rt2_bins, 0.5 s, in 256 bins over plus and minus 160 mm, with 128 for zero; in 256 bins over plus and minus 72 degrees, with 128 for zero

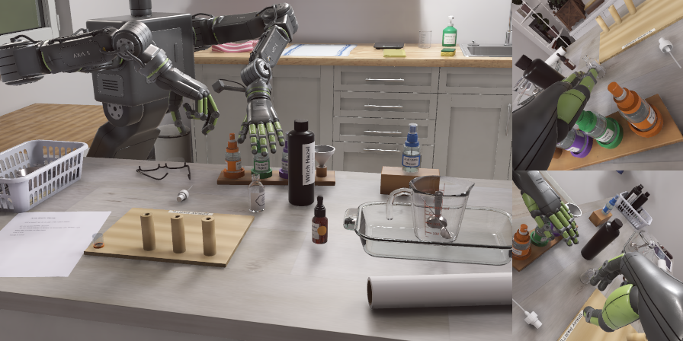R 514 -360 184, 1 4 -100, 78 62 3, 32, tips 15 23 125, 24 70 126, 7 71 125, -10 40 66, -21 39 59. L 519 -135 65, 10 -11 -99, -63 77 -14, 29, tips 56 -104 74, 27 -143 97, 5 -153 102, -17 -145 97, -40 -122 85. Base. Camera 1344 -1301 512, -55 77 -32, 82 57 -3

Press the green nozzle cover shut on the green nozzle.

0 119 36 111 126 129 118 169 128 128 128 128 128 128 128 128 128 128 128 128 128 128 128 127 128 125 128 128 128 178 128 128 128 128 128 128 128 128 128 128 128 128 128 128 128 128 128 128
